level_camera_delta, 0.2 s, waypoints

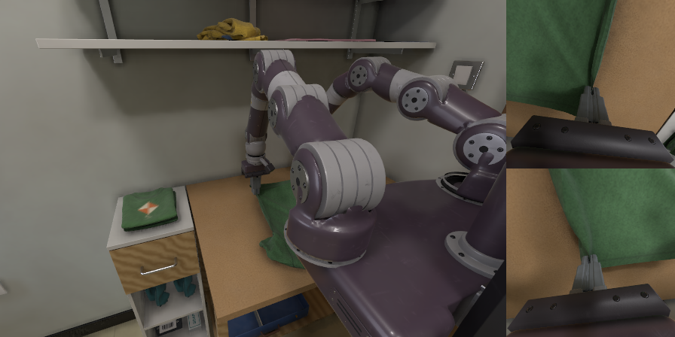R 220 476 858, 0 100 0, -93 0 -36, 3. L 9 481 753, 0 100 0, -93 0 -36, 3. Base. Camera 1322, 0 46 89, 100 0 0

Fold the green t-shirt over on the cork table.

R493523514501500500497 L493521513501500500497 B500500500
